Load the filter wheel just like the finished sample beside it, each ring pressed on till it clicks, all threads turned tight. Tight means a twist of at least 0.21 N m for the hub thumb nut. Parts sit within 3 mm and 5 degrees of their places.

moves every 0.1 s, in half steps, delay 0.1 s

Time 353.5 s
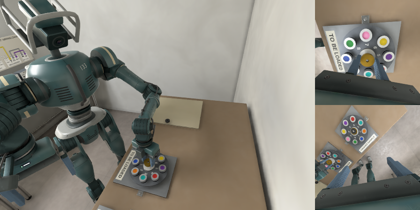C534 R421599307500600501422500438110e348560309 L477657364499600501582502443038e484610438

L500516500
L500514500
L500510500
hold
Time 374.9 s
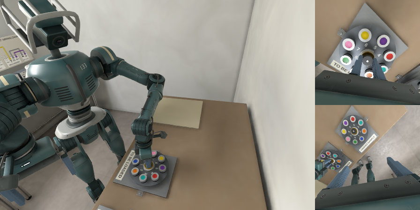C534 R421599308500600500422500438110e348560309 L477658364500600501504501400028e490595437

L498502499500610500500
L497502500500608500500
L497502500500610500500e503486497
L497502500500610500500
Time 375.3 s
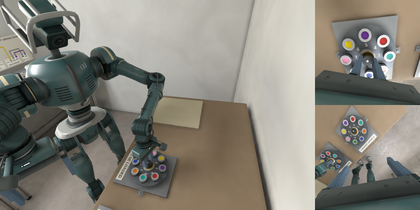C534 R421599307500600500422500438110e348560309 L477658364500600500432500426028e491593436

L497502500500586500500
L497502500500544500500
hold
hold
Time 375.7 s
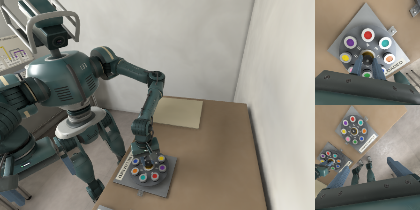C534 R421599307500600501422500438110e348560309 L477658364500600500403500476028e491591436

L499502502500500500510
hold
L500500500
hold
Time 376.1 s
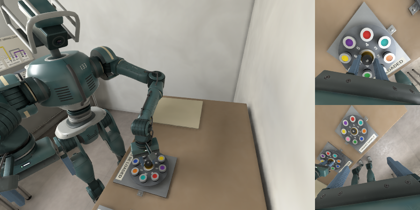C534 R421599307500600501422500438110e348560309 L476659364500600500403500477038e491591436

L501500498500492500500
L501500498500456500500
L500500500500416500500
L500500500500396500500
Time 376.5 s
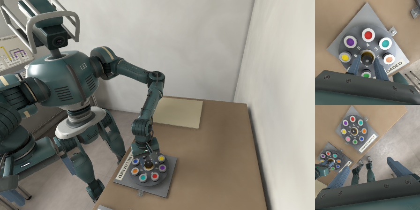C534 R421599307500600501422500438110e348560309 L476659364500600500406500466038e491592436

L500500500500392500500e498506499
L500500500500390500500
L500498500500390500500
L502500501500390500500
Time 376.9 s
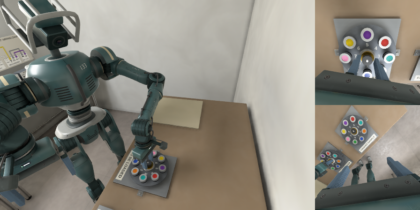C534 R421599307500600501422500438110e348560309 L476658364500600500456500410038e491594436

L500500500500392500500
L500500500500392500500e498504499
L500500500500392500500
L500500500500390500500
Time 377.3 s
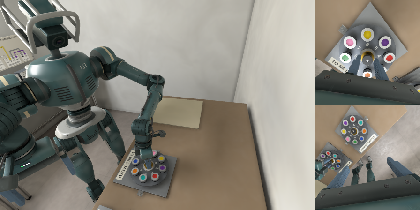C534 R421599307500600501422500438110e348560309 L476658364500600501533500405038e490596437

L500502500500390500500
L500500500500392500500
L500500500500392500500
L500500500500392500500
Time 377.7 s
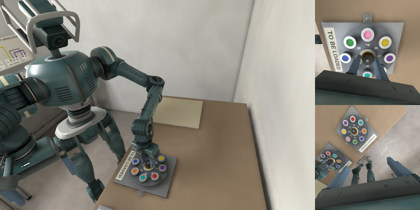C534 R421599307500600501422500438110e348560309 L477658364500600501594500465038e489600437

L500500500500390500500e496512499
L500500500500390500500
L500500500500392500500
L500500500500392500500
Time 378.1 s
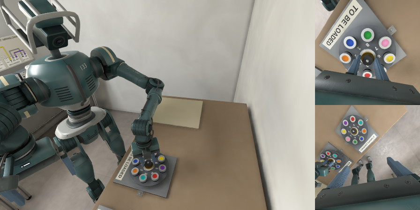C534 R421599307500600501422500438110e348560309 L477658364500600501591500542038e488603438

L498500499500390500500
L500500500500390500500e493514499
L500502500500390500500
L502500501500392500500
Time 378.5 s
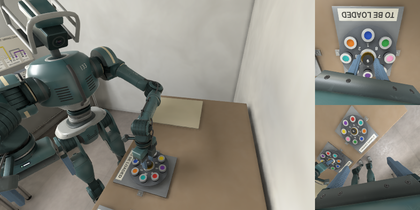C534 R421599307500600501422500438110e348560309 L476658364500600501544499590038e486606438

L500500500500390500500
L500500500498390499500
L500500500498392499500e490516500
L500500500500392500500
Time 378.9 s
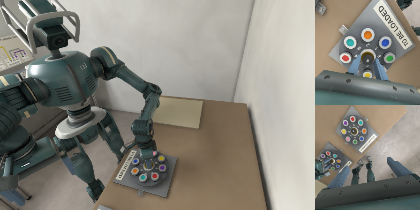C534 R421599307500600501422500438110e348560309 L476658364500600501467499594038e484610438

L500500500500398500500
L500502500500434500500
hold
hold
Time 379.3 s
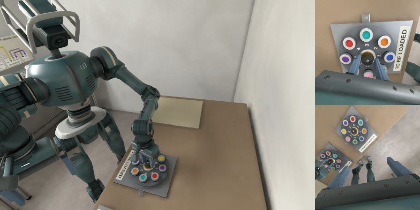C534 R421599307500600501422500438110e348560309 L476659364500600501416500554038e481614438

hold
L500500500500500500485
hold
hold
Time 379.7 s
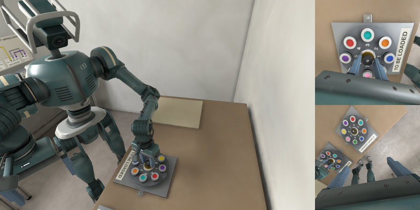C534 R421599307500600501422500438110e348560309 L476659364500600501415500552031e481614438

hold
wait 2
L500500500500524500490
L500500500500566500500
L500500500500598500500e516476500
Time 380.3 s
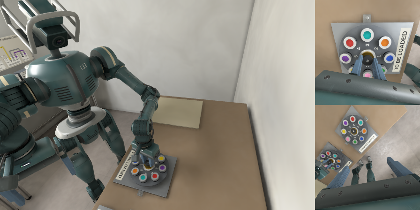C534 R421599307500600501422500438110e348560309 L476659364500600501418500557028e481614438

L500500500500608500500
L500500500500608500500
L500500500500608500500
L500500500500610500500
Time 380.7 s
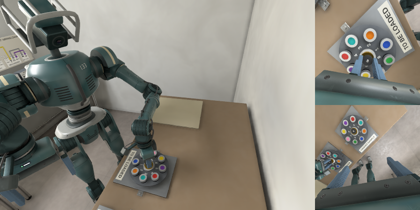C534 R421599307500600500422500438110e348560309 L476659364500600501477499597028e484609438

L498500499500610500500e513476497
L498500499500610500500
L500500500500608500500
L500500500500610500500
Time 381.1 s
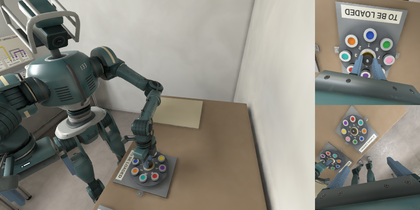C534 R421599307500600501422500438110e348560309 L477659364500600501552500585028e487605438

L500500500500610500500
L498500499500610500500
L498500499500610500500e508478496
L498500499500610500500
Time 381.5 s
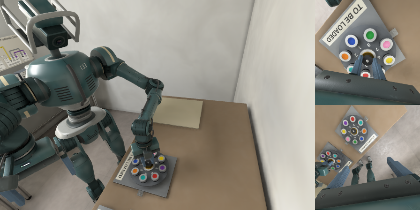C534 R421599307500600501422500438110e348560309 L477659364500600501597500523028e488602438

L498500499500610500500
L500500500500610500500
L498500499500610500500
L498500499500610500500
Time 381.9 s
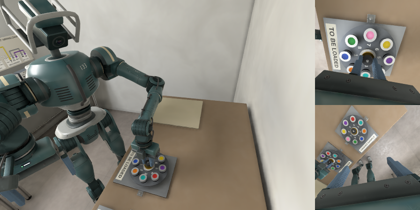C534 R421599307500600501422500438110e348560309 L477659364500600501585500448028e489598437

L498500499500608500500e504482495
L498500499500610500500
L498500499500608500500
L498500499500608500500
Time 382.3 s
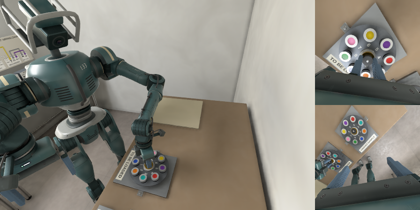C534 R421599308500600500422500438110e348560309 L477659364500600501523501403028e490595437

L498500499500610500500
L498500499500610500500
L498500499500610500500e503484497
L498500499500608500500
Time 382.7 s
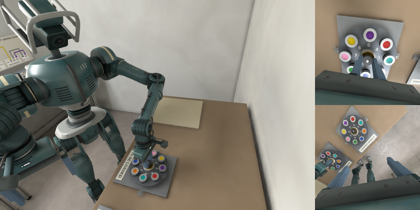C534 R421599307500600500422500438110e348560309 L477659364500600501447501415028e491594437

L498500499500608500500
L498500499500586500500
L498500499500544500500
hold
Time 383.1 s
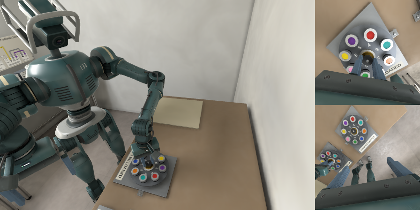C534 R421599307500600500422500438110e348560309 L477659364500600501404500471028e491591436

hold
L498500499500500500510
hold
hold
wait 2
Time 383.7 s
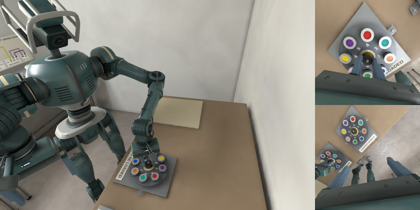C534 R421599307500600501422500438110e348560309 L477659364500600501403500477028e491591436

hold
hold
hold
L502500501500492500500
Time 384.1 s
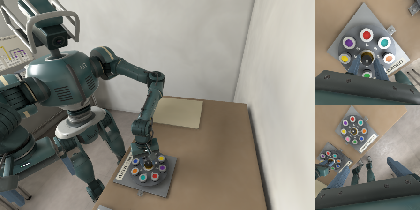C534 R421599307500600501422500438110e348560309 L476659363500600500403500477038e491591436

L502500501500456500500
L502500501500416500500e500502500
L500500500500396500500
L500500500500392500500
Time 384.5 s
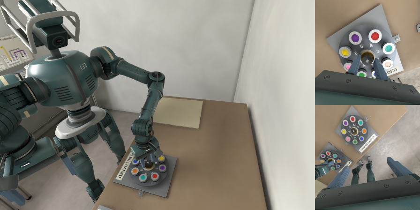C534 R421599307500600501422500438110e348560309 L477659364500600500419500441038e491592436

L500500500500390500500
L500500500501390498500
L500500500500392500500
L500500500500392500500e499508502
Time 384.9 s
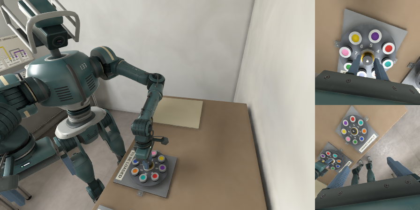C534 R421599307500600501422500438110e348560309 L476659364500600501484501401038e490594437

L500500500500390500500
L500500500500390500500
L500500500500390500500
L500500500500392500500e497508500
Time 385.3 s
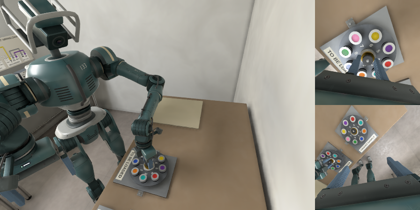C534 R421599307500600501422500438110e348560309 L476659364500600500559500419038e490597437

L500500500500392500500
L500500500500390500500
L500500500500390500500
L498500499500390500500
